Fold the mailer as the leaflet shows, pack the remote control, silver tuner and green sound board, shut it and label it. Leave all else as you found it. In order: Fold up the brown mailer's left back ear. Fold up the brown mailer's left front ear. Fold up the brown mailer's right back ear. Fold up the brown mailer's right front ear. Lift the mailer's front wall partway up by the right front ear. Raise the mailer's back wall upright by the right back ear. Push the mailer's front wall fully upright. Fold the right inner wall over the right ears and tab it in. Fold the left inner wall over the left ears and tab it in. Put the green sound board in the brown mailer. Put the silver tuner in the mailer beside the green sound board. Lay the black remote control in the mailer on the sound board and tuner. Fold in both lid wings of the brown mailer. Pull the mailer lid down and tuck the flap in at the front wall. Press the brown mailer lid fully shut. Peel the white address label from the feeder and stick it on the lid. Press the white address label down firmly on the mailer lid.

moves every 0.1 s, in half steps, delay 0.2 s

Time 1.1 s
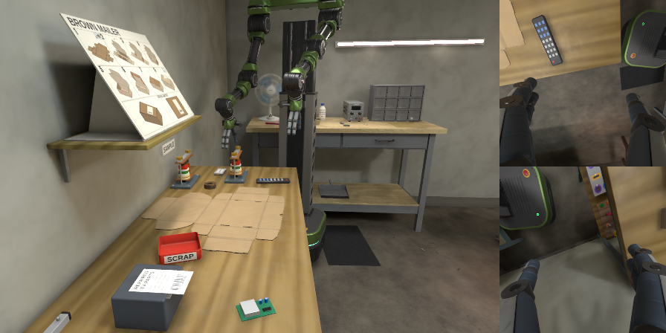C516 R472596696500600500462500407126t500425646i512574647m488574647e498509754 L555564625500600500537500593126t500575645i512426647m488426647e582471680

R501498503 L505496508
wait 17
R503498499499502502500t500501500i500499500m500499500 L504498505497496501500t500499500i500501500m500501500
R504494483490516508500t500509500i500491500m500491500 L508512498491478504500t500491500i500509500m500509500
R505492463480532516500t500512500i500488500m500488500 L514528493484456506500t500488500i500512500m500512500
R507486448472546522500t500511500i500489500m500489500 L521542490479438510500t500489500i500511500m500511500
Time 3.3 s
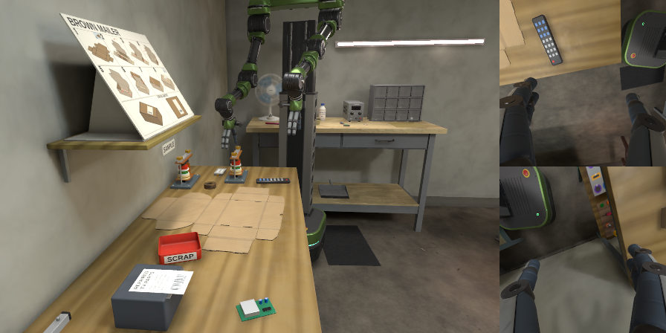C516 R472596696499600499461499408126t500428646i512571647m488571647e498509755 L555565625500600499535501594126t500573646i512429647m488429647e583473681

R516476441469560523500t500502500i500499500m500499500 L531546496480420513500t500489500i500511500m500511500
R526466441465574521500t500514502i500490502m500490502 L538546508482404517500t500489500i500511500m500511500
R537456445465586513500t500501500i500499500m500499500 L544536531489392521500t500489500i500511500m500511500
R546450454468592506500t500513501i500490501m500490501 L548522552494388525500t500489500i500511500m500511500
R558442466470594495500t500496498i500503498m500503498 L548502578505388529500t500489498i500511497m500511497
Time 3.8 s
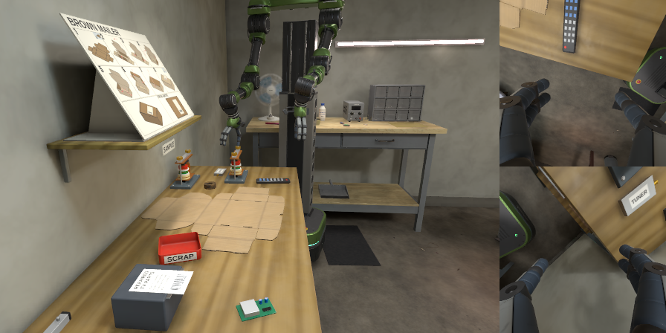C516 R475591683480596483428474436097t500443647i512558648m488558648e503513761 L560574624496599485478514597090t500554646i512447647m488447647e596496695

R568436475474596486500t500504500i500498500m500498500 L544480602513392535500t500489493i500511493m500511493
R581432485478594474500t500494499i500504499m500504499 L538456626523396538500t500488488i500512487m500512487
R593430493484592466500t500496499 L529436640528406542500t500490491i500507495m500507495
R604424500487588456500 L517444611524432532500t500489498i500507499m500507499
R608424505492582450500 L508464565t500497494i500504494m500504494
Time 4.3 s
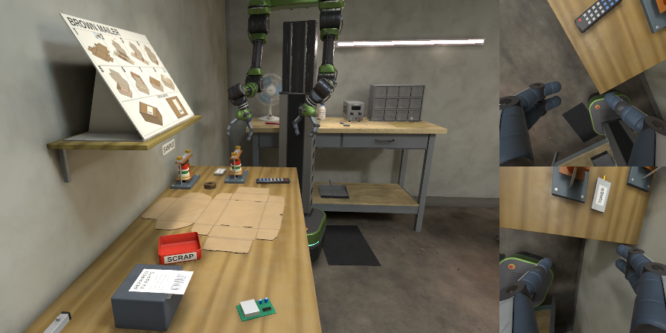C516 R489579677477596482403476499099t500442646i512558647m488558647e509517771 L569570644484598487416494554055t500537636i512465637m488465637e612516726

R584440506495558459500 Lt500494498i500505497m500505497
R547468504497532475500 Lt500504497i500497497m500497497
Lt500499499i500499500m500499500
Lt500491495i500506497m500506497
Lt500501500i500500499m500500499
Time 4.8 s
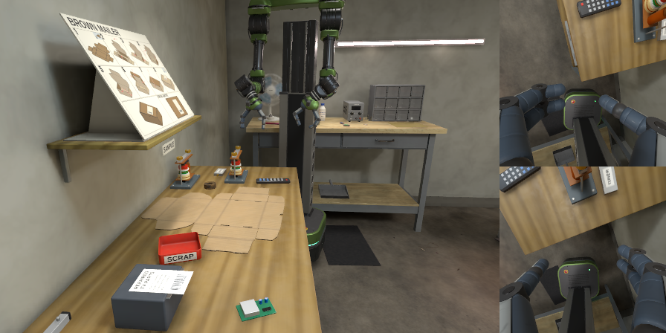C516 R504568678493599484407500537102t500440645i512559647m488559647e512519777 L570566652478597491410483539048t500533633i512467634m488467634e615519735

Lt500496497i500504498m500504498
Lt500506499i500497498m500497498
hold
R498498503 L501498503
L501498503
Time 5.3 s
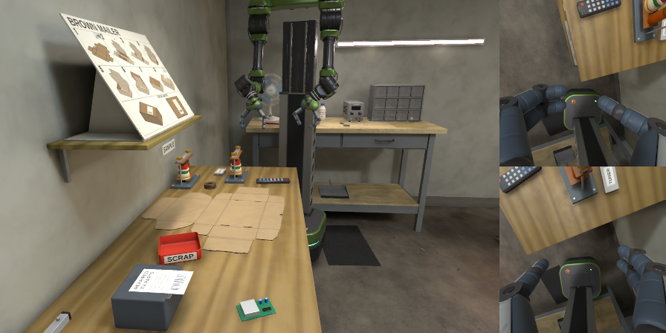C516 R504568678494598484407500537102t500440645i512559647m488559647e512519777 L570565652478597491410483539044t500531630i512470631m488470631e615519735

hold
hold
hold
B500501499
B501505498
B502510495
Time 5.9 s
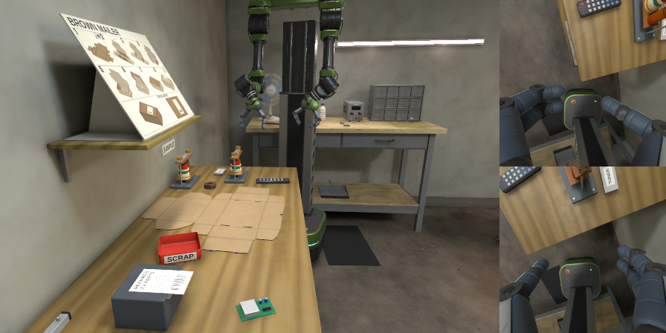C516 R504568678494598484407500537102t500440645i512559647m488559647e512519778 L570565653478597491410483540048t500533629i512468631m488468631e615519735

B504517491
B505523488
B506529485
R507498500 B507534483
B509539480
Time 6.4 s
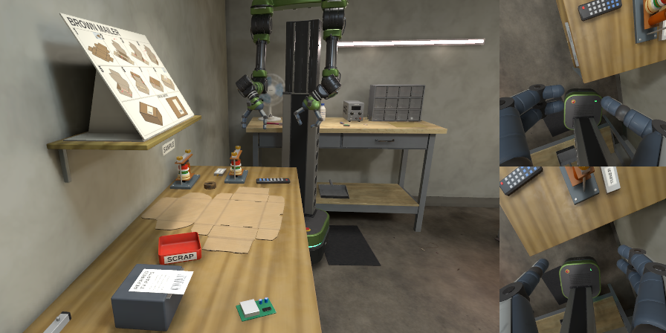C516 R508568675493598484408500540102t500440645i512559647m488559647e519519774 L572565648478597492411484543048t500533629i512468631m488468631e621519729

B510544477
B511549474
B512553472
B513557470
B514561468
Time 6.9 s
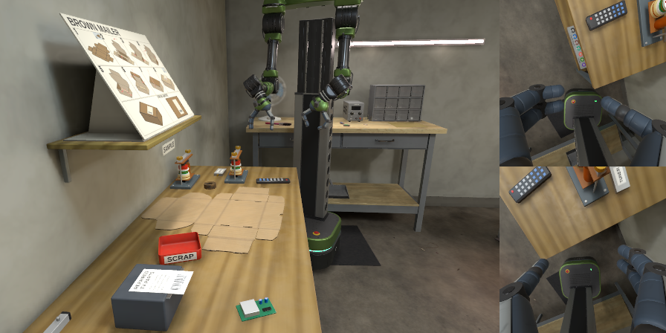C516 R517568668492598484412500548102t500440645i512559647m488559647e537519765 L579565635477597493415483550048t500533629i512468631m488468631e634519711

B514564467
B514568465
B515569464
B516571463
B516572463
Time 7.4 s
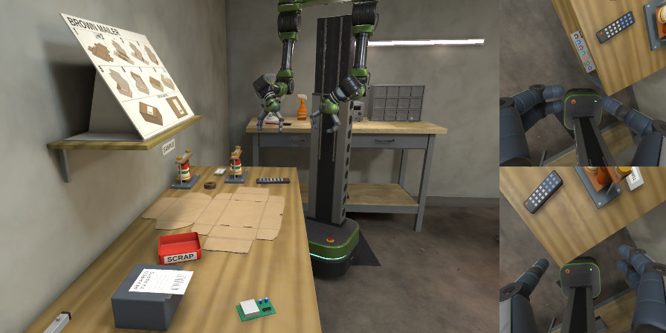C516 R530568655490598486419500558102t500440645i512559647m488559647e561519751 L588565615476597496422483560048t500533629i512468631m488468631e651519685

L489502498500500500500 B517572462
L491502499 B518572461
B519572462
B518571463
B517570463
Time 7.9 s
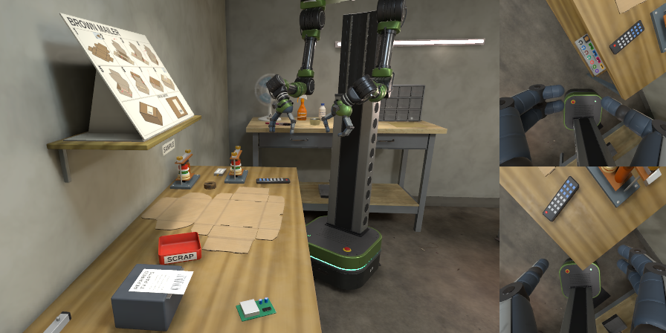C516 R542569639488599487427500568102t500440645i512559647m488559647e585519729 L593566592476597500430483570048t500533629i512468631m488468631e666519652

B515568464
B515567465
B514564467
B514560468
B513556471
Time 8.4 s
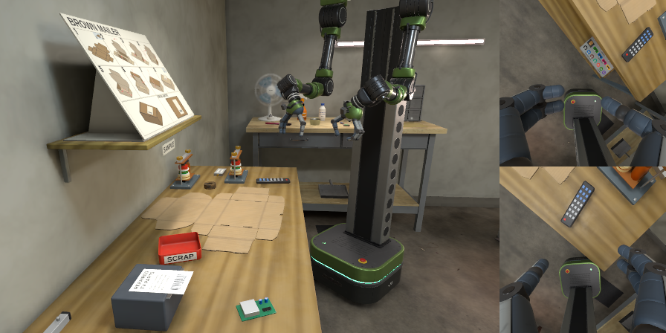C516 R552568624486598489436500577102t500440645i512559647m488559647e606519707 L597565570476597503440483578048t500533629i512468631m488468631e676519621

B512552473
B511548475
B509543477
B508539480
B507533483
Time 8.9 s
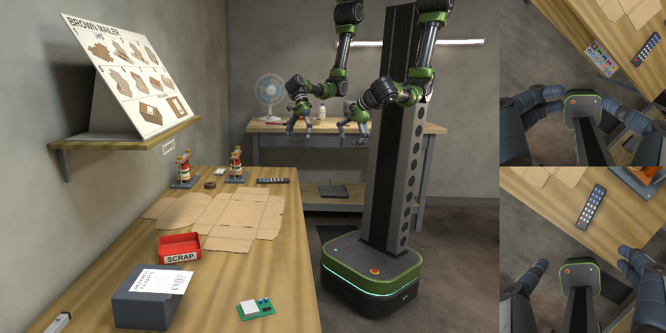C516 R557568610486598490444500583102t500440645i512559647m488559647e619519689 L597566553476597505448483583048t500533629i512468631m488468631e681519596

B506528486
B504521488
B503516491
B502509495
B501505498
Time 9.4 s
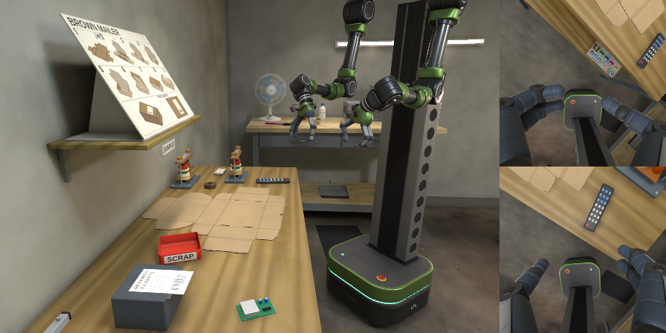C516 R559568604485598491448500586102t500440645i512559647m488559647e625519679 L596566544477597506452483586048t500533629i512468631m488468631e682519584

B502504498
B505508495
B509515491
B513521487
B517528483
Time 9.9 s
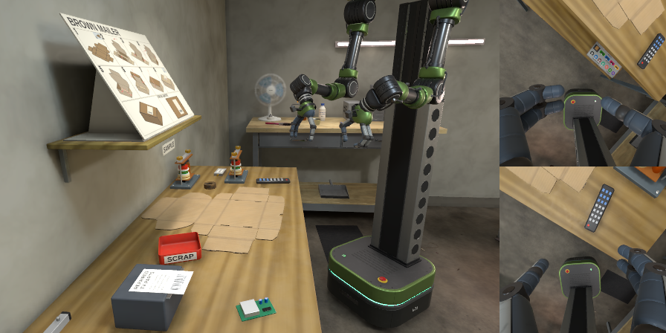C516 R559568603485598491450501586102t500440645i512559647m488559647e626519676 L595565543477597506453483587048t500533629i512468631m488468631e681519579

B521533479
B524538476
B527542473
B530547471
B532551468
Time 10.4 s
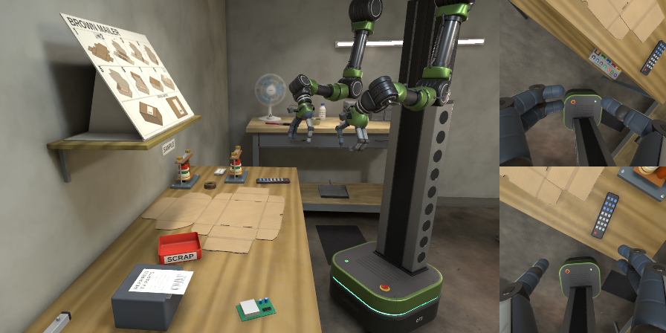C516 R554568591484598492456500590102t500440645i512559647m488559647e627519660 L585565528477597508460483590048t500533629i512468631m488468631e675519559

B535555466
L502500497 B537558464
B539560462
B540562460
B541563459
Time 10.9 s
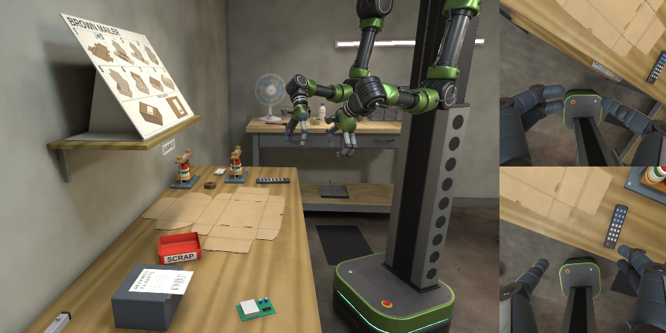C516 R546568574484598494468500595102t500440645i512559647m488559647e626519633 L569565508478597511471483594048t500533629i512468631m488468631e661519528

B542564459
B542565459
B542565460
B541564460
B540562461
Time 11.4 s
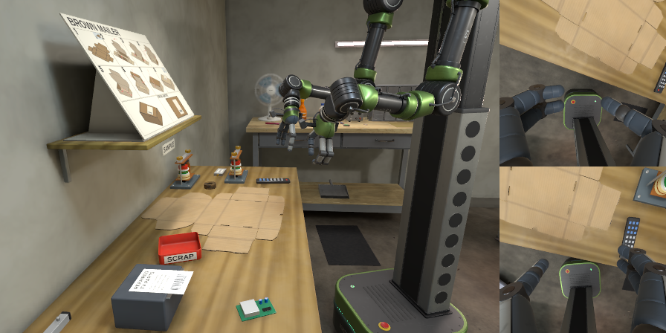C516 R533568557483598497482500598102t500440645i512559647m488559647e621519603 L546565487480597514485483597048t500533629i512468631m488468631e640519493

B539560462
B537558463
B535555465
B533551467
B531547470
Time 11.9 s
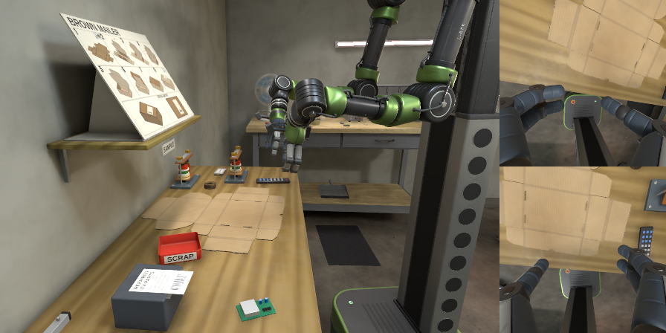C516 R519568541483598499495500600102t500440645i512559647m488559647e613519576 L522566471482597517499483599048t500533629i512468631m488468631e617519465

B527543473
B524539476
B520533479
B517528483
B513522487
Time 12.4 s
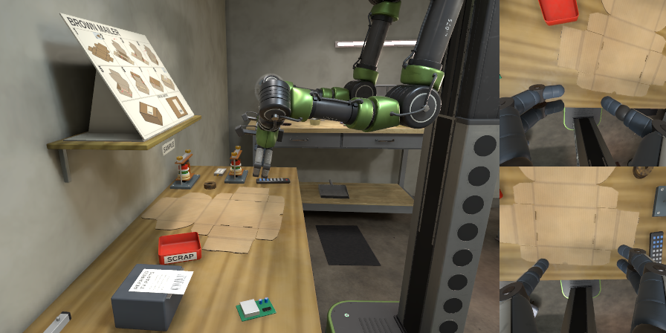C516 R507568532483598501505500600102t500440645i512559647m488559647e604519558 L505566462484597518508483598048t500533629i512468631m488468631e598519447

B510516490
B506510493
hold
hold
hold
